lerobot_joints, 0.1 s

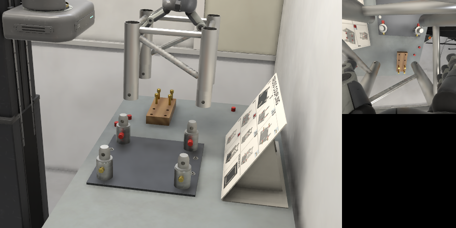R joints -65 28 -49 125 -134 -53 8, 434 162 363, -9 0 -100, -100 -1 9, 152, tips 0 -116 158, 30 119 160, 0 118 160, -30 117 161. Torso joints 978. Base. Camera 629 -1359 775, -12 91 -41, 99 15 4
{"j1.pos": -64.7, "j2.pos": 27.6, "j3.pos": -48.9, "j4.pos": 124.7, "j5.pos": -134.3, "j6.pos": -53.4, "j7.pos": 8.0, "grip.pos": 100, "thumb_x.pos": 0.0, "thumb_y.pos": -116.1, "thumb_z.pos": 158.4, "index_x.pos": 30.3, "index_y.pos": 119.2, "index_z.pos": 159.6, "middle_x.pos": 0.0, "middle_y.pos": 118.4, "middle_z.pos": 160.1, "ring_x.pos": -30.3, "ring_y.pos": 117.1, "ring_z.pos": 160.8, "t1.pos": 978.1, "forward.pos": 0.0, "left.pos": 0.0, "turn_left.pos": 0.0}

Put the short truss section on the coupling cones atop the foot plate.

{"j1.pos": -65.0, "j2.pos": 23.7, "j3.pos": -52.3, "j4.pos": 130.0, "j5.pos": -137.7, "j6.pos": -51.5, "j7.pos": 5.6, "grip.pos": 100, "thumb_x.pos": 0.0, "thumb_y.pos": -125.6, "thumb_z.pos": 149.3, "index_x.pos": 30.3, "index_y.pos": 126.0, "index_z.pos": 153.9, "middle_x.pos": 0.0, "middle_y.pos": 125.9, "middle_z.pos": 153.2, "ring_x.pos": -30.3, "ring_y.pos": 127.1, "ring_z.pos": 152.9, "t1.pos": 978.7, "forward.pos": 0.0, "left.pos": 0.0, "turn_left.pos": 0.0}
